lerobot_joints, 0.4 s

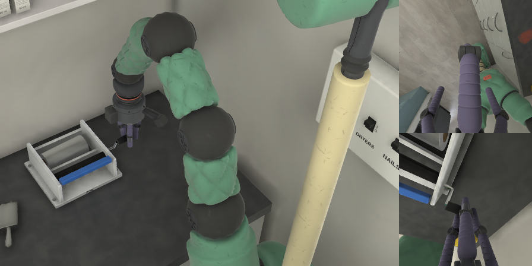R joints 98 -5 29 99 5 35 -73, -24 -627 96, 0 -2 -100, -47 -88 2, 22. L joints -31 24 10 82 -18 76 37, 495 -13 337, 0 0 -100, 0 -100 0, 102. Torso joints 278. Camera 565 419 1334, -44 -55 -71, -82 57 6
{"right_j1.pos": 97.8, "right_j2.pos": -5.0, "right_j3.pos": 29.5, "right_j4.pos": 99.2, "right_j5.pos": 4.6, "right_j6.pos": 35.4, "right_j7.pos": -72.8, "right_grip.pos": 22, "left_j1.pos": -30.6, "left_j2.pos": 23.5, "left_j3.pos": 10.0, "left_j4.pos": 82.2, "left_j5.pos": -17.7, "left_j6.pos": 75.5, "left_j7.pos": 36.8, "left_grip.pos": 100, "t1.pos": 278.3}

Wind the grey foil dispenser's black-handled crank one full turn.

{"right_j1.pos": 98.2, "right_j2.pos": -4.8, "right_j3.pos": 32.9, "right_j4.pos": 102.3, "right_j5.pos": 5.6, "right_j6.pos": 29.5, "right_j7.pos": -74.4, "right_grip.pos": 18, "left_j1.pos": -30.6, "left_j2.pos": 23.5, "left_j3.pos": 10.0, "left_j4.pos": 82.2, "left_j5.pos": -17.7, "left_j6.pos": 75.5, "left_j7.pos": 36.8, "left_grip.pos": 100, "t1.pos": 278.2}
